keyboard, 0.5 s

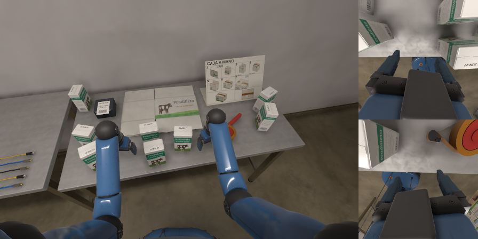R 149 750 435, 0 100 3, 91 -2 40, 94. L -263 714 374, -2 99 15, 100 2 0, 94. Base. Head 0 52. Camera 880, 0 78 62, 100 0 0

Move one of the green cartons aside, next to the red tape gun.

R> a90 r63 w41 i2 q44 l2 x4
